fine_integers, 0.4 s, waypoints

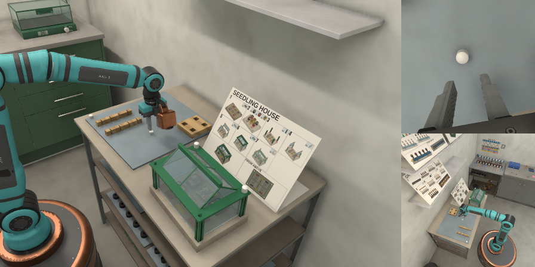R 628 -171 71, 0 -1 -100, 98 -19 0, 32. Base. Camera -60 -1062 865, 60 54 -60, 69 -72 4
62796,-17075,7090,24128,19976,-93,3236,0,0,0

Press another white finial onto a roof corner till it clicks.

63147,-14252,5709,24157,19991,8,3236,0,6,1
